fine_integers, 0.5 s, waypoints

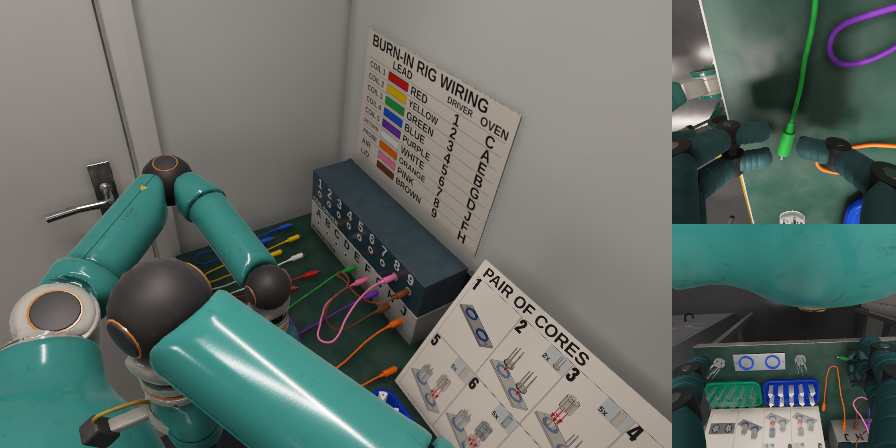R 197 -64 326, 0 0 -100, 0 100 0, 126, tips 0 -75 146, 12 74 147, -12 74 147. L 375 145 25, -3 -12 -99, 99 -10 -2, 19, tips 0 18 130, 12 -19 131, -12 -17 131. Base. Camera 169 -317 840, 43 63 -64, 85 -52 6
19743,-6388,32624,17,31368,1,12610,0,-7490,14558,1151,7363,14674,-1152,7363,14674,37490,14526,2542,22798,20626,-1593,1875,0,1832,12973,1151,-1850,13137,-1152,-1656,13069,0,0,0

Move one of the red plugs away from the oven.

19729,-6336,32625,16,31365,-9,12610,0,-7487,14559,1151,7360,14675,-1152,7360,14675,39795,23763,4969,16163,25819,-1389,1770,0,1823,12976,1151,-1712,13122,-1152,-1624,13054,-1,0,1
